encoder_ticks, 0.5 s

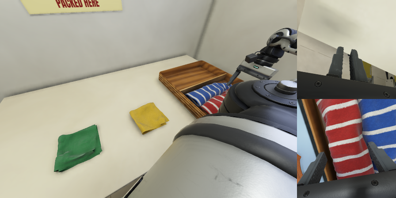R joints 82 131 -87 86 -72 94 -118, 74 -627 95, 6 24 -97, 96 -29 -1, 79. L joints 115 79 -104 126 100 -96 46, 328 314 132, -1 0 -100, -3 -100 0, 14. Torso joints 327. Base. Head -43 46. Camera 99 -55 402, 51 -48 -72, -68 -73 0
2978,3541,1061,3030,1228,3123,708,79,3352,2947,870,3486,3187,953,2566,14,327,0,0,2048,1559,2568

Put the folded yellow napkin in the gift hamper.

2956,3562,1168,3126,1222,3165,804,79,3351,2947,870,3486,3186,955,2566,14,328,0,0,2048,1559,2568
